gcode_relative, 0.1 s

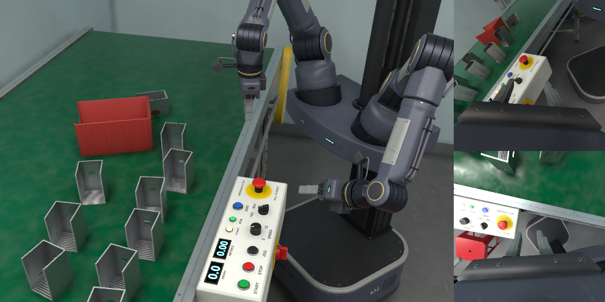R 450 -7 959, 0 0 -100, -47 -88 0, 31. L 442 289 867, 13 -85 -52, -84 18 -51, 64. Camera 1139 992 1659, -43 -70 -57, -85 52 1

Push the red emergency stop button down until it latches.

T1 G91 G1 X2.7 Y9.8 Z-7.9 A0.4 B-0.2 C-1.8 S24.9
T2 G91 G1 X1.6 Y7.0 Z-10.7 A-2.9 B1.2 C2.8 S60.0
